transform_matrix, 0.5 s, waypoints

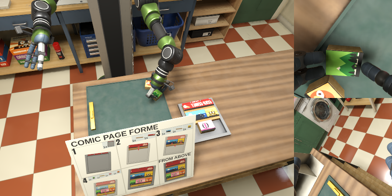R 472 -212 256, 81 -18 -56, -51 -69 -51, 126, tips 0 -75 146, 12 74 147, -12 74 147. L 420 288 27, 0 0 -100, 74 -67 1, 48, tips 0 33 130, 12 -32 131, -12 -32 130. Base. Camera 966 219 794, -56 2 -83, -2 100 4
right matrix: 0.297 -0.505 0.810 0.472 -0.697 -0.695 -0.177 -0.212 0.652 -0.512 -0.559 0.256; gripper: 0.126; thumb: 0.000 -0.075 0.146; index: 0.012 0.074 0.147; middle: -0.012 0.074 0.147
left matrix: 0.674 0.739 0.005 0.420 0.739 -0.674 -0.004 0.288 0.000 0.006 -1.000 0.027; gripper: 0.048; thumb: 0.000 0.033 0.130; index: 0.012 -0.032 0.131; middle: -0.012 -0.032 0.130
base: 0.000 0.000 0.000

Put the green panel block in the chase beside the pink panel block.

right matrix: 0.298 -0.505 0.810 0.472 -0.697 -0.695 -0.177 -0.212 0.652 -0.512 -0.559 0.257
left matrix: 0.674 0.739 0.005 0.420 0.739 -0.674 -0.004 0.289 0.000 0.006 -1.000 0.027; gripper: 0.023; thumb: 0.000 0.025 0.128; index: 0.012 -0.025 0.130; middle: -0.012 -0.025 0.130
